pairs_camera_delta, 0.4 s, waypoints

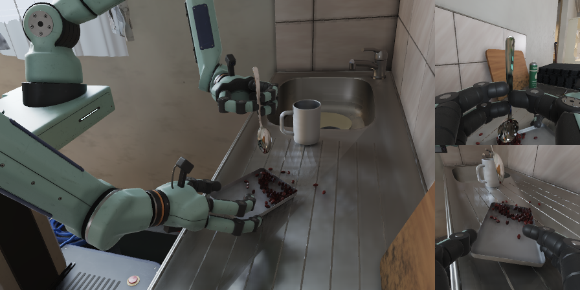R 30 108 714, 71 2 70, 65 33 -68, 86, tips 0 -60 176, 15 32 177, -15 65 178. L 90 -81 742, 36 37 -86, -93 21 -30, 0, tips 0 12 159, 15 -7 160, -15 -7 160. Camera 469, -11 -88 -47

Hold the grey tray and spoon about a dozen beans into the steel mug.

R: position x=+0 y=-1 z=-1 rotation rx=+1.5 ry=-0.5 rz=+1.3 grip=-15 thumb thumb_x=+0 thumb_y=+23 thumb_z=-1 index index_x=+0 index_y=+0 index_z=+0 middle middle_x=+0 middle_y=-34 middle_z=-2 | L: position x=-30 y=+38 z=-21 rotation rx=-3.9 ry=-2.0 rz=-2.4 grip=+1 thumb thumb_x=+0 thumb_y=-4 thumb_z=-2 index index_x=+0 index_y=+3 index_z=-1 middle middle_x=+0 middle_y=+3 middle_z=-2
